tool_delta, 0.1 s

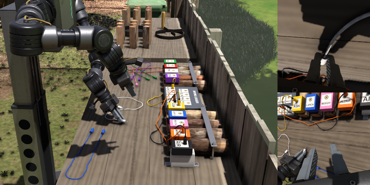R -29 557 1237, 36 85 39, 27 31 -91, 27. L -90 827 1490, 57 81 -17, 28 0 96, 13. Base. Camera 1701, 0 42 91, 100 0 0

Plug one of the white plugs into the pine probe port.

R500500500 L482508476500500502488 B500500500
